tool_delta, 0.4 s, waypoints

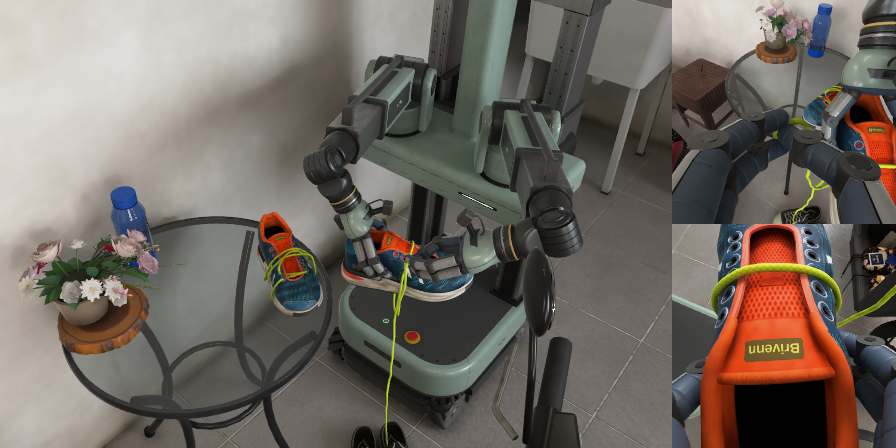R 107 904 970, 52 84 -15, -26 -1 -97, 74, tips 0 -49 145, 12 43 147, -12 41 147. L 144 774 828, -86 46 23, 26 0 97, 0, tips 0 3 145, 12 -5 147, -12 -2 147. Camera 1758, 0 64 77, 100 -1 0

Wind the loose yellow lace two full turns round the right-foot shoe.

R488520587499500501485t500527497i500476496m500479497 L598505428502500499501t500481489i500517491m500516491
